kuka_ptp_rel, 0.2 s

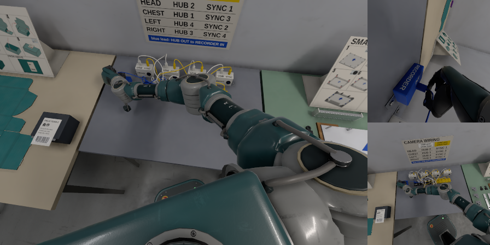R joints 57 0 -92 49 -21 -35 26, 724 114 65, 83 -35 -43, 39 92 -1, 0, tips 17 35 106, 19 51 107, 7 45 63, -10 43 56, -22 42 51. Torso joints 778. Base. Head -18 65. Camera 107 -20 676, 39 -13 -91, -31 -95 0

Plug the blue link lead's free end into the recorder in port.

PTP_REL {A1 0.33, A2 0.41, A3 0.06, A4 1.02, A5 0.84, A6 -0.47, A7 -0.80}
GRIP(0.6)
SET_thumb({thumb_x -1.0, thumb_y -10.5, thumb_z 4.5})
SET_index({index_x -2.4, index_y 16.1, index_z 4.7})
SET_middle({middle_x 0.0, middle_y -1.6, middle_z 5.0})
SET_ring({ring_x 0.0, ring_y -1.2, ring_z 5.8})
SET_little({little_x 0.6, little_y -1.3, little_z 4.7})
